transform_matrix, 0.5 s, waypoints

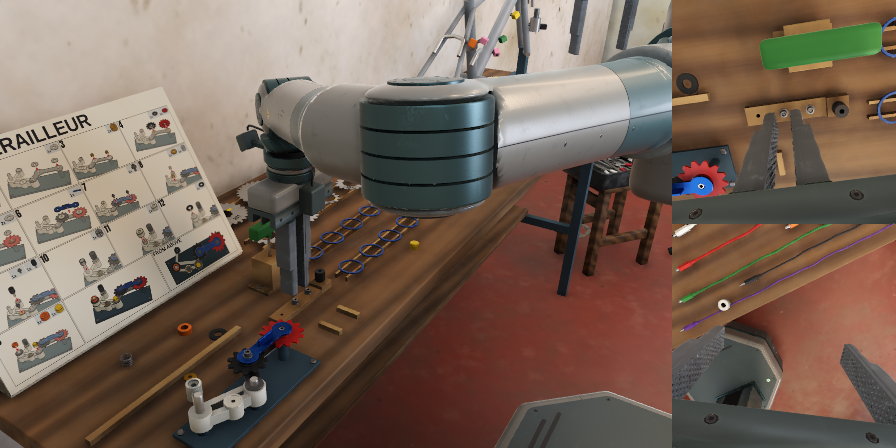R 326 -500 1009, 0 0 -100, -56 -83 0, 128. L 482 465 827, 0 0 -100, 0 -100 0, 15. Base. Camera 3 1075 1323, 49 -74 -46, -83 -56 0
right matrix: 0.825 -0.565 0.003 0.326 -0.565 -0.825 0.001 -0.500 0.002 -0.003 -1.000 1.009; gripper: 0.128
left matrix: 1.000 -0.001 -0.002 0.482 -0.001 -1.000 0.004 0.465 -0.002 -0.004 -1.000 0.827; gripper: 0.015
base: 0.000 0.000 0.000

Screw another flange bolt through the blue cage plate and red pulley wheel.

right matrix: 0.825 -0.565 0.002 0.326 -0.565 -0.825 0.001 -0.500 0.001 -0.002 -1.000 1.009
left matrix: 1.000 -0.001 -0.002 0.483 -0.001 -1.000 0.005 0.466 -0.002 -0.005 -1.000 0.805
